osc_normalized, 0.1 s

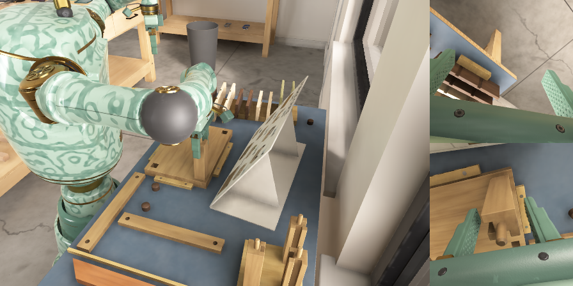R 395 -182 138, 0 0 -100, -49 -87 0, 56. L 295 347 259, 0 0 -100, 0 100 0, 110. Base. Camera 297 -881 682, 16 78 -60, 98 -19 0

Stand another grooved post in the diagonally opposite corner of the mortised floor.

[0.001, -0.006, 0.085, 0.000, 0.000, 0.000, -0.01, 0.000, 0.000, 0.000, 0.000, 0.000, 0.000, -1.00, 0.000, 0.000, 0.000]
